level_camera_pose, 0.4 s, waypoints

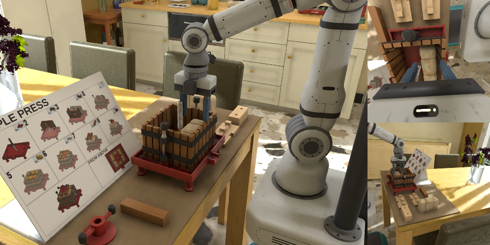R 32 441 895, 0 100 0, 89 0 -46, 59. Camera 625, 0 46 89, 100 0 0
R508610474500600500589500454059

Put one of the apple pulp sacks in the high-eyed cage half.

R508607474500600500589501454058
